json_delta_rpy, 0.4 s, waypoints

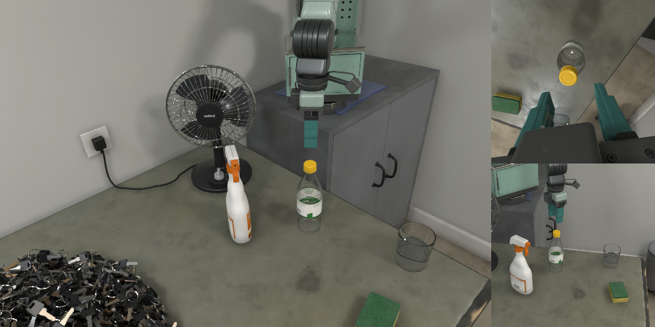R 538 -73 288, 1 0 -100, -100 9 -1, 52. Camera 1292 -132 716, -83 -11 -55, -8 99 -8

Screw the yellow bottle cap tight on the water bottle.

{"arm": {"position": {"x": 0.0, "y": 0.0, "z": 14.0}, "rotation": {"roll": 0.1, "pitch": 0.6, "yaw": 0.4}}}
